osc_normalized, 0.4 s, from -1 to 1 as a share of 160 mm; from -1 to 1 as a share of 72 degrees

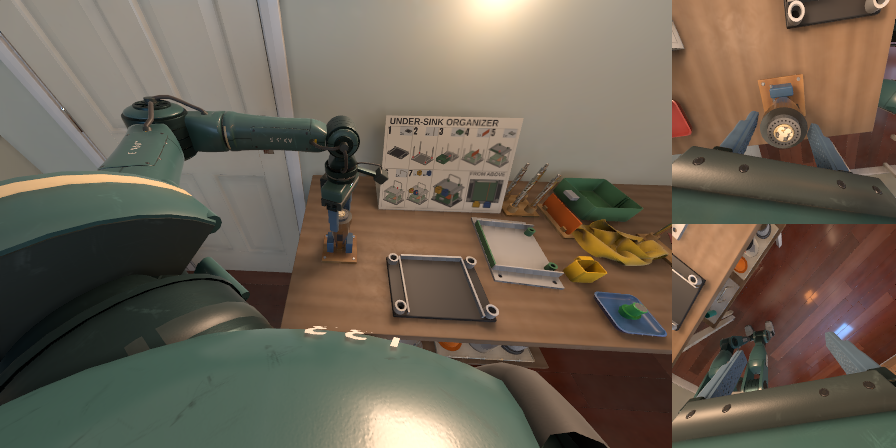R 320 -359 297, 0 0 -100, 0 -100 0, 110. L 419 289 141, -1 -1 -100, -97 -25 1, 69. Base. Head 38 47. Camera 92 49 545, 54 42 -73, 62 -79 0

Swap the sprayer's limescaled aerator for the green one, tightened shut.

[0.000, 0.000, 0.000, 0.000, 0.000, 0.000, -1.00, 0.000, 0.000, 0.000, -0.001, -0.008, -0.657, -0.26, 0.000, 0.000, 0.000, 0.000, 0.000]
